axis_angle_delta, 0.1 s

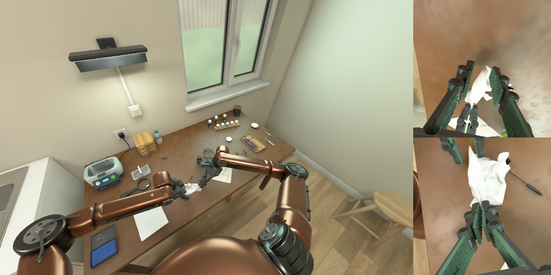R 505 -241 795, 0 53 -85, 100 0 1, 2. L 503 -121 794, 0 -32 -95, 100 0 0, 30. Camera 135 -44 1625, 61 -38 -70, -53 -85 0

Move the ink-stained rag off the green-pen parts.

right position: 0.0 0.0 0.0; gripper: 0.4
left position: 0.0 0.0 0.1
